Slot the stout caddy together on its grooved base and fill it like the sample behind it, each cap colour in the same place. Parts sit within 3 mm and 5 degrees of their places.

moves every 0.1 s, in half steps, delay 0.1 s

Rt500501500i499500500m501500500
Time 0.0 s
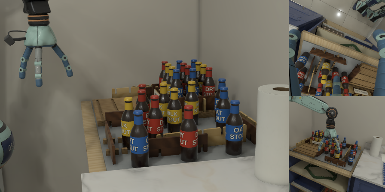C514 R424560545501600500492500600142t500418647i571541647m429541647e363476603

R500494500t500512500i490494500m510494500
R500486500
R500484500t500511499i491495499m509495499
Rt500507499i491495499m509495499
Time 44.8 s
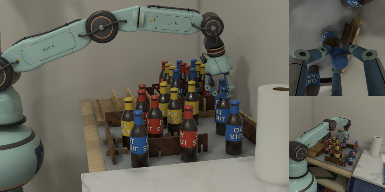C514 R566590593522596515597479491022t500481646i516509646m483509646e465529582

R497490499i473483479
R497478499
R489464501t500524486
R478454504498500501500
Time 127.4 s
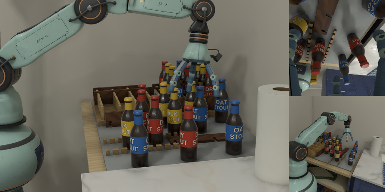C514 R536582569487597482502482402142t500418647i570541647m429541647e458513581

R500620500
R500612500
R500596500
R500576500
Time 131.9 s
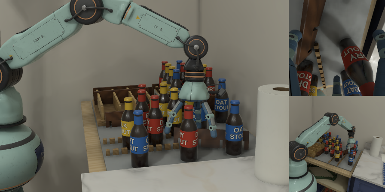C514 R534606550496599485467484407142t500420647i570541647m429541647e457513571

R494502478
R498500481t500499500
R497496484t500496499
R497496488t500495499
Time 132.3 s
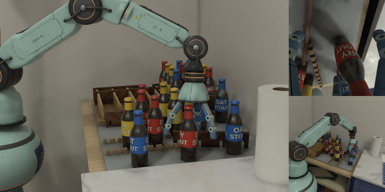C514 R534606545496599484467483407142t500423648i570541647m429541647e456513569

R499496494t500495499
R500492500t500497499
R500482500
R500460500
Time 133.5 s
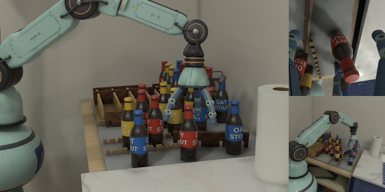C514 R533593544496598483467483407141t500421647i568539647m432539647e454509569

R498460501t500509499i492495499m508495499
R500460500t500506499i492495499m508495499
R500460500502500499500t500506500i491495500m509495500
R504460500507498497500t500506500i490494500m510495500
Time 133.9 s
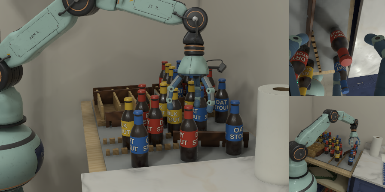C514 R533584544496599483467483407114t500433646i556532647m444532647e452507569

R511462499512494497500t500507500i490494500m510494500
R513462500516492497500t500507500i490494500m510494500
R516466501521490497500t500508500i490494500m510494500
R523478502532486494500t500508500i490494500m510494500
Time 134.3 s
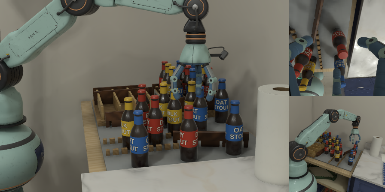C514 R536576545499600493471493404091t500441647i545526647m455526647e451506567

R531490501541482490500t500508500i490494500m510494500
R533498500541482490500t500508500i490494500m511494500
R529500502536482492500t500509500i489494500m511494500
R516502501522490494500t500512500i489494500m511494500
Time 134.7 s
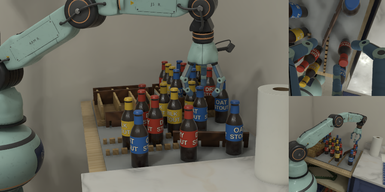C514 R542573546504598521484521404067t500451647i533519647m467519647e456515559

Rt500512500i489494500m511494500
Rt500512500i495497500m505497500
Rt500512500i496497500m504497500
Rt500512500
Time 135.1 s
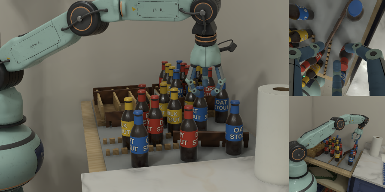C514 R543573546505596527487528405042t500466647i523513647m477513647e458520556

Rt500507498i488493496m512493496
Rt500504500i499500500m501500500
R503500501t500507498i491495496m509495496
Rt500501501i504503501m495503501
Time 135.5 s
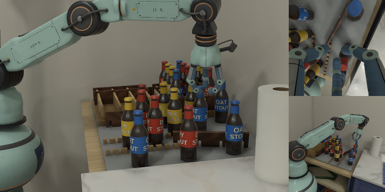C514 R543573546505596527487528405026t500475646i517510645m483510646e458520556

hold
hold
Ri503502501
R497508504
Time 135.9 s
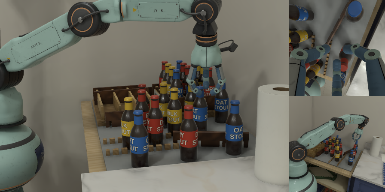C514 R544574546505596527487527405030t500476647i520512646m480512646e458521556

R496520511
R496532520
R497542526
R494550529
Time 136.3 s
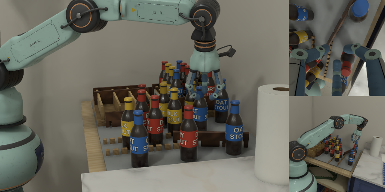C514 R543579549505596527487528405031t500476647i520512646m479512646e457518557

R493556532
R497558528
R505560515
R508560503
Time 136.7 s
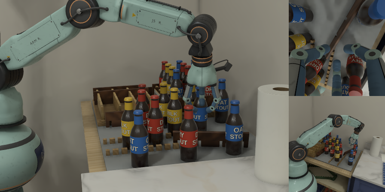C514 R542591555505596527487527405032t500476647i520512646m479512646e456515561

R510554498
R510546498
R508536498
R504524500
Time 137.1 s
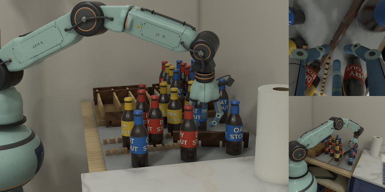C514 R544602555505596527487528405032t500476647i520512646m479512646e459521560

R502510499498500501500
hold
hold
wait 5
R500510504502500499500
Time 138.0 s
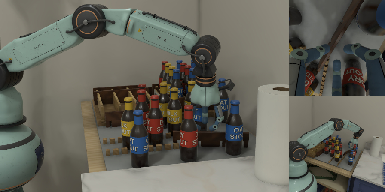C514 R544604555504596526487527405032t500476647i520512646m479512646e460523560

R502522508
R502528508
R502528508
R502526508503500501500
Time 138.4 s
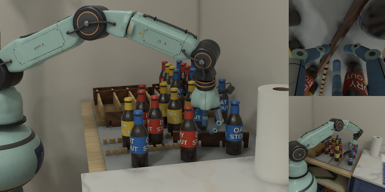C514 R545608556505596527487528405032t500476647i520512646m479512646e461524560

R502526508
R502526508
R500524509
R500516504
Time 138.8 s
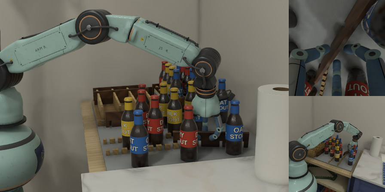C514 R545614558504596528487529405032t500476647i520512646m479512646e462527561

hold
hold
hold
Rt500512500i491494500m509495500
hold
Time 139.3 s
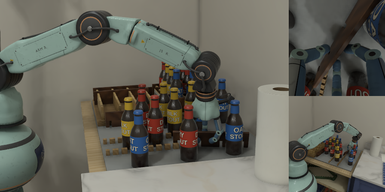C514 R545616559504596528487529405032t500476647i520512646m479512646e463528561

Rt500511500i490494500m510494500
Rt500500499i495497500m504498500
Rt500501499i499500500m502499500
Rt500509496i493496496m507496496
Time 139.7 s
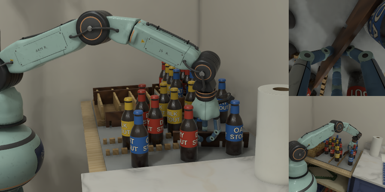C514 R545616559504596528487529405012t500485648i511507647m488507647e463528561

Rt500517493i485491490m515491490
Rt500522488i478487483m522487484
Rt500521488i481488485m518488486
Rt500519489i484489488m515489489
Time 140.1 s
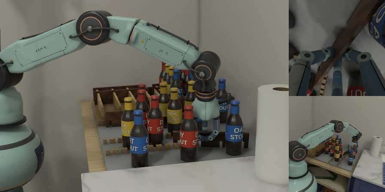C514 R545616559504596528487529405003t500487647i506506644m494505644e463528561

Ri486489489
Rt500518490m514490490
hold
R500494500m513490490
R501486502
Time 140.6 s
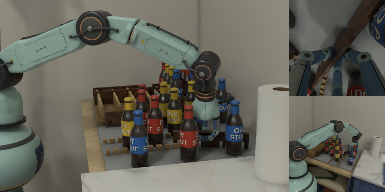C514 R545616559504596528487529405003t500487646i505505644m494505643e463528561

R500474504
R502464508
R501454511i487489490
R501442513
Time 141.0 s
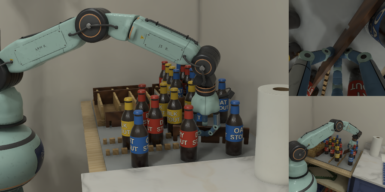C514 R545611560504596528487529405003t500487646i505506644m494505643e462525562

R501438513
R501450511
R502466508
hold
